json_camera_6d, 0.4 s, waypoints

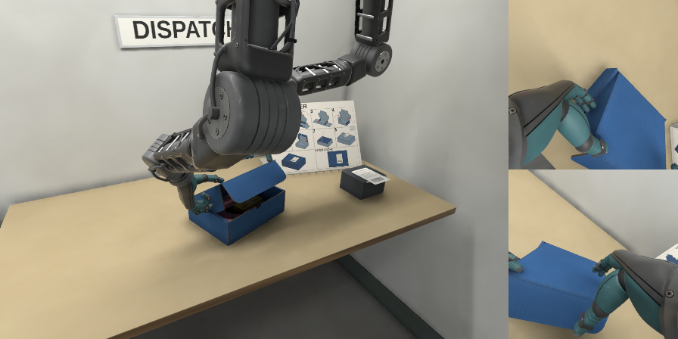R 13 -40 922, 8 98 20, -54 -13 83, 96, tips 15 -10 124, 24 103 125, 6 103 126, -10 40 66. L -114 65 859, 71 9 70, 44 -84 -34, 66, tips 15 -6 124, 24 -87 126, 7 -87 125, -10 -40 66. Base. Camera 577, 0 -90 -43
{"right": {"position": [0.013, -0.040, 0.922], "rotation": [-0.840, 0.180, -0.512, -0.536, -0.128, 0.835], "gripper": 0.096, "thumb": [0.015, -0.010, 0.124], "index": [0.024, 0.103, 0.125], "middle": [0.006, 0.103, 0.126], "ring": [-0.010, 0.040, 0.066]}, "left": {"position": [-0.114, 0.065, 0.859], "rotation": [-0.552, -0.542, 0.633, 0.435, -0.835, -0.336], "gripper": 0.066, "thumb": [0.015, -0.006, 0.124], "index": [0.024, -0.087, 0.126], "middle": [0.007, -0.087, 0.125], "ring": [-0.010, -0.040, 0.066]}, "base": [0.000, 0.000, 0.000]}

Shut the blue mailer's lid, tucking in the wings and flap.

{"right": {"position": [-0.002, -0.008, 0.920], "rotation": [-0.705, 0.311, -0.637, -0.706, -0.227, 0.670], "gripper": 0.096, "thumb": [0.015, -0.010, 0.124], "index": [0.024, 0.103, 0.126], "middle": [0.006, 0.103, 0.126], "ring": [-0.010, 0.040, 0.065]}, "left": {"position": [-0.114, 0.065, 0.860], "rotation": [-0.550, -0.544, 0.633, 0.434, -0.834, -0.340], "gripper": 0.066, "thumb": [0.014, -0.007, 0.124], "index": [0.024, -0.086, 0.126], "middle": [0.007, -0.087, 0.125], "ring": [-0.010, -0.040, 0.067]}, "base": [0.000, 0.000, 0.000]}
